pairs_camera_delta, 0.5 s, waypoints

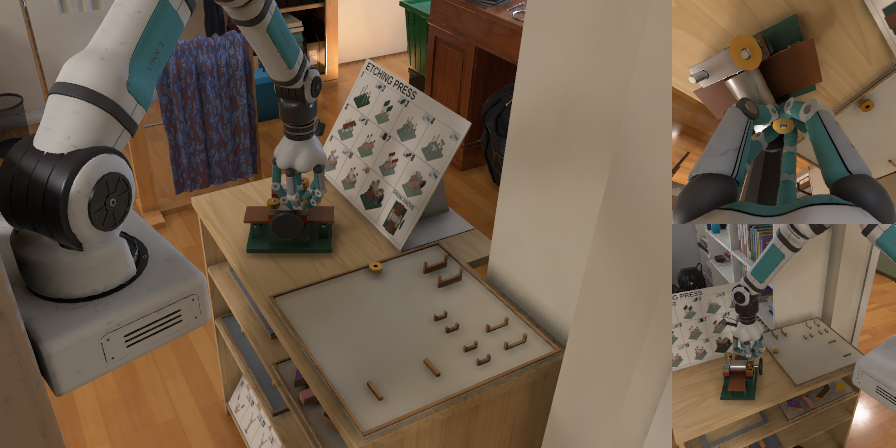R -70 -47 1381, 0 83 55, 24 53 -81, 19, tips 0 -16 145, 8 -12 144, 15 7 145, -2 19 145, -19 5 145. Base. Camera 842, -1 -83 -55

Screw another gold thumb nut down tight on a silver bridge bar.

position x=+0 y=-2 z=-3 rotation rx=+0.1 ry=+19.4 rz=+12.5 grip=-15 thumb thumb_x=+1 thumb_y=+21 thumb_z=-14 index index_x=-17 index_y=+27 index_z=-19 middle middle_x=-33 middle_y=-12 middle_z=-22 ring ring_x=+2 ring_y=-37 ring_z=-23 little little_x=+36 little_y=-16 little_z=-23 | base forward=+0 left=+0 turn_left=+0.0
